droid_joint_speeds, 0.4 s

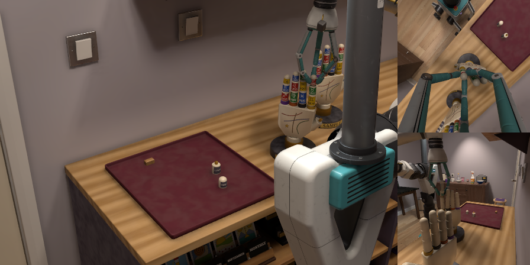R joints 139 73 -110 108 113 -105 26, 490 -426 251, -3 9 -100, 98 18 -1, 12, tips 0 -14 198, 14 3 199, -7 6 196. Torso joints 264. Base. Camera -454 647 873, 71 -51 -49, -58 -81 -1

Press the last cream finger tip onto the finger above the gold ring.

[0.02, -0.02, 0.03, -0.03, 0.03, -0.05, 0.00, 0.95, 0.000, 0.000, 0.000, 0.000, 0.000, 0.000, 0.000, 0.000, 0.000, 0.000, 0.000, 0.000, 0.000]
